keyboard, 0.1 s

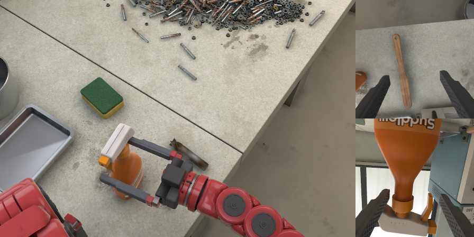R -114 742 358, -91 0 41, -41 0 -91, 80. L -181 701 153, 0 100 0, -58 0 -81, 80. Camera 907, 0 86 52, 100 0 0

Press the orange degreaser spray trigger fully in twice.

R> d16 s7
